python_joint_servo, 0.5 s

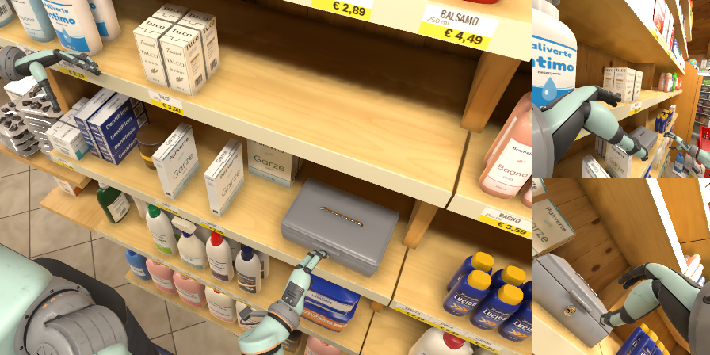R joints -41 69 8 126 -51 -43 131, 363 -473 121, 81 -22 -55, 56 -1 83, 59, tips 13 4 105, 18 75 105, 4 76 106. L joints 60 63 -21 126 -96 46 -130, 363 41 424, -20 -87 -45, -83 39 -39, 81, tips 13 10 103, 18 -89 104, 3 -89 105. Torso joints 373. Camera -47 -558 948, 56 27 -79, 44 -90 0
right.servo_j([-0.716, 1.207, 0.140, 2.207, -0.897, -0.752, 2.285])
right.gripper.move(0.059)
right.move_thumb(0.013, 0.004, 0.105)
right.move_index(0.018, 0.075, 0.105)
right.move_middle(0.004, 0.076, 0.106)
left.servo_j([1.048, 1.091, -0.369, 2.201, -1.682, 0.806, -2.277])
left.gripper.move(0.081)
left.move_thumb(0.013, 0.010, 0.103)
left.move_index(0.018, -0.089, 0.104)
left.move_middle(0.003, -0.089, 0.105)
torso.move(0.373)

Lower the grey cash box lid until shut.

finish()
